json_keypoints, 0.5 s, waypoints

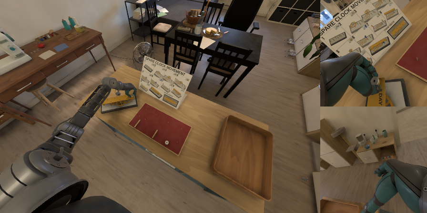R 255 -553 293, 78 25 -57, 9 -95 -29, 96, tips 15 -12 123, 21 106 124, 4 106 125, -13 107 122. L 514 542 89, 0 0 -100, -97 25 0, 21, tips 15 -29 124, 24 -64 126, 6 -65 126, -10 -40 66. Base. Head 36 59. Camera 215 40 786, 42 31 -85, 59 -81 0
{"right": {"points": [161.1, -583.2, 361.4, 249.5, -498.1, 309.3, 260.3, -608.7, 276.1], "thumb": [14.9, -12.0, 123.1], "index": [21.1, 105.6, 124.2], "middle": [3.9, 106.3, 125.3], "ring": [-12.6, 106.7, 121.6]}, "left": {"points": [513.9, 541.7, 209.3, 494.1, 546.8, 89.3, 533.7, 536.4, 89.3], "thumb": [15.3, -28.8, 124.5], "index": [23.6, -64.4, 125.7], "middle": [6.3, -65.1, 125.6], "ring": [-9.9, -40.3, 65.7]}, "base": [0.0, 0.0, 0.000], "head": [0.629, 1.024]}

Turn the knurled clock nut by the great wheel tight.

{"right": {"points": [160.7, -583.0, 361.4, 249.1, -497.8, 309.2, 259.9, -608.4, 276.0]}, "left": {"points": [513.6, 541.3, 208.7, 503.2, 546.9, 88.7, 522.5, 535.1, 88.6], "thumb": [16.0, -50.7, 116.5], "index": [21.8, -53.6, 121.2], "middle": [5.4, -54.5, 120.8], "ring": [-9.8, -40.4, 60.3]}, "head": [0.628, 1.024]}
